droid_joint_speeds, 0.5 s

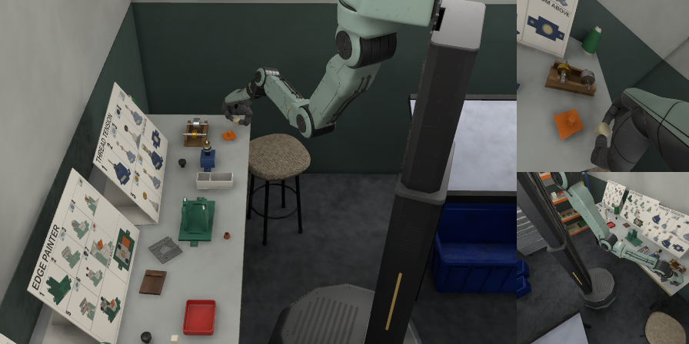R joints 45 23 65 21 -57 -37, 581 -395 23, 0 0 -100, 96 -26 0, 10, tips 23 35 128, 24 75 131, 8 53 83, -13 49 74. Torso joints 743. Base. Camera -103 1222 1313, 26 -70 -66, -94 -34 -1

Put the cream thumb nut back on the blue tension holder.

[-0.23, -0.24, 0.77, -0.21, -0.44, 0.42, 1.00, 0.000, 0.000, 0.000, 0.000, 0.000, 0.000, 0.000, 0.000, -0.008, 0.000, 0.002, -0.006, 0.000, 0.000, 0.000, 0.000]
